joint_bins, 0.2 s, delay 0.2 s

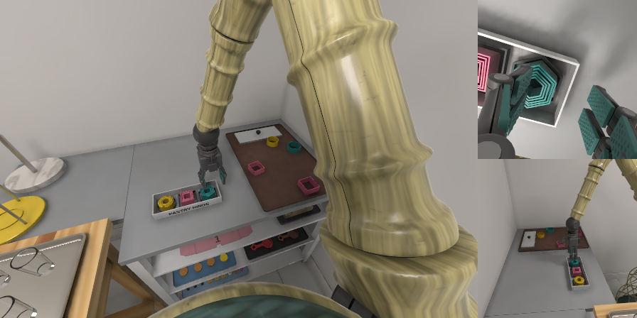R joints 143 1 9 118 -13 -27 24, 641 -147 915, -2 0 -100, -8 -100 0, 66. Torso joints 622. Base. Head -24 41. Camera 127 -34 1479, 69 -31 -66, -41 -91 0

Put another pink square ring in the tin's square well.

128 142 119 123 120 123 113 157 128 128 128 128 128 128
